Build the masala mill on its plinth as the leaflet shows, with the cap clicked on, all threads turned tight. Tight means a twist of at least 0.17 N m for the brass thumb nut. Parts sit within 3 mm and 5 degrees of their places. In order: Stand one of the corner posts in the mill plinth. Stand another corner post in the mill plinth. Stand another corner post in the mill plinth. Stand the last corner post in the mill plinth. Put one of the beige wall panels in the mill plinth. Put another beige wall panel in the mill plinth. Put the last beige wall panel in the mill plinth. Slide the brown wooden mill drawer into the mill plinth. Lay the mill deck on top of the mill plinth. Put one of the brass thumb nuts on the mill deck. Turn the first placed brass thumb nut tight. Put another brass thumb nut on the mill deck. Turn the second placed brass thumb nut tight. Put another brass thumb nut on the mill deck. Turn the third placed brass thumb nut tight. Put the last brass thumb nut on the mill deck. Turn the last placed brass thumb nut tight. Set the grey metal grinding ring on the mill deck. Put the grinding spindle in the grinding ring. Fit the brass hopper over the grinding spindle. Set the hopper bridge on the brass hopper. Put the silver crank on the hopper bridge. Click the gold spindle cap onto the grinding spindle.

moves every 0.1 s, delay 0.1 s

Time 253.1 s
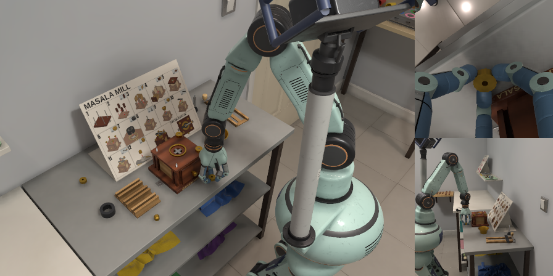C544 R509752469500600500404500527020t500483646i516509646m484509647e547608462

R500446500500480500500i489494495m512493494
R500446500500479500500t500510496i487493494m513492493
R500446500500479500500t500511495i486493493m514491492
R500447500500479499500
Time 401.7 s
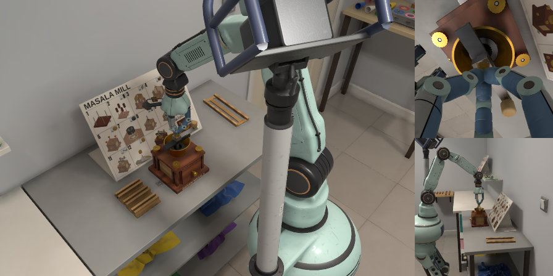C544 R478713483500600501527499596000t500493647i507503647m494503647e538602442

R500502500
R500501500
hold
R500500500
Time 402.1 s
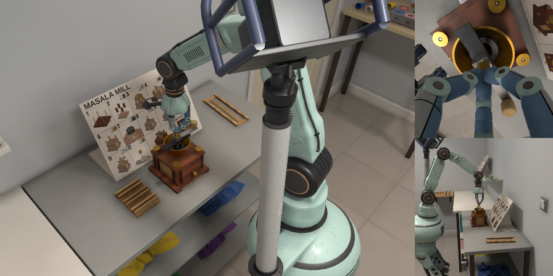C544 R478712483500600500527500596000t500493647i507503647m494503648e538602442

R500499500
R500497500
R500493500i491495495m510494494
R500488500t500501498i498499497m503498496
R500483500t500487500i510506500m489506499
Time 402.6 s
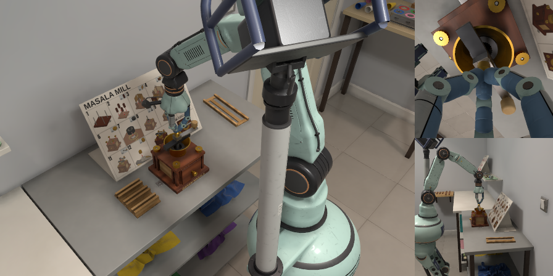C544 R478710483500600500527500596000t500493647i507503647m494503648e539601441

R500482500t500481500i519511500m480511499
R500485500t500479500i519511500m480512500
R500492500i513508500
R500497500
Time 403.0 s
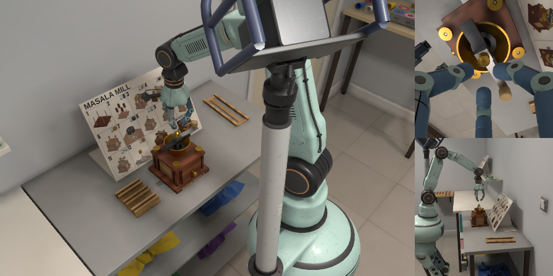C544 R478703483500600500527500596037t500473647i523513646m477513646e542600439

hold
Rt500499500m499500500
R500499499t500494500i505503500m495503500
R504490496t500488500i511506500m490506500
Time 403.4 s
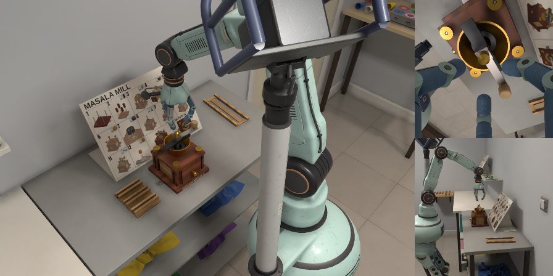C544 R478703483500600500526500596048t500468646i528516647m472516646e542600439

R509479491t500489500
R513471487
R514467485
R513470487i501501500
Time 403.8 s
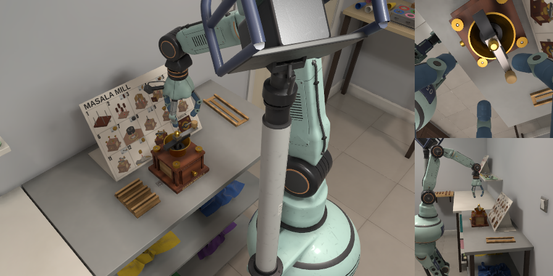C544 R483691478500600500526500596069t500457646i537521647m464521646e550597433

R511476489m499500500
R506486494
hold
hold
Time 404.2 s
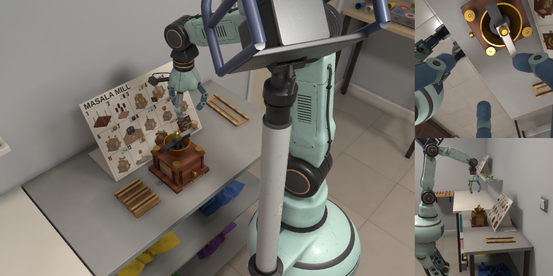C544 R486684475500600500526500596070t500457646i537522647m463521646e555596429

hold
R500500500
hold
hold
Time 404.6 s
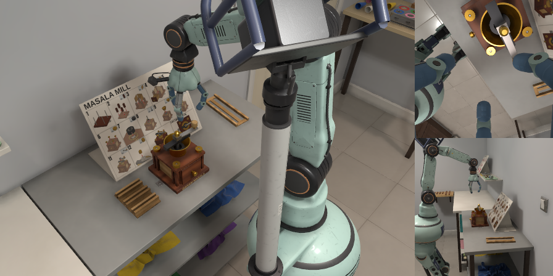C544 R486684475500600500526500596070t500457646i537522647m463521646e555596429

hold
hold
hold
hold
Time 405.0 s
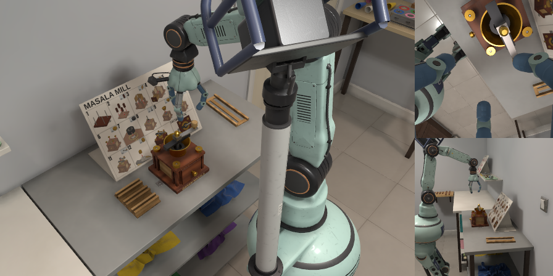C544 R486684475500600500526500596070t500457646i537522647m463521646e555596429

hold
hold
hold
hold
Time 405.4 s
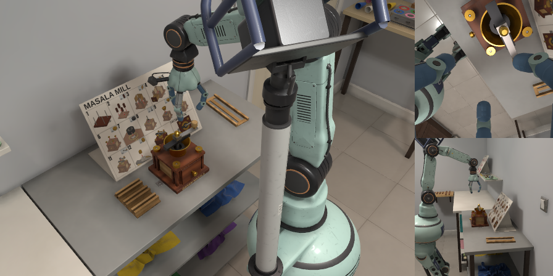C544 R486684475500600500526500596070t500457646i537522647m463521646e555596429

done
